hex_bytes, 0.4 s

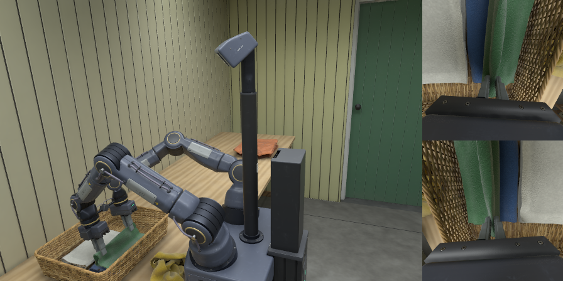R -399 727 1189, 20 98 -9, -90 22 38, 8. L -467 726 1024, 20 98 -9, 90 -22 -37, 13. Base. Camera 1612, -1 28 96, 100 5 0

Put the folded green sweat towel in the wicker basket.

7FA8C388A8CC8087FFF5A7FE74089472B811805F0F800800800
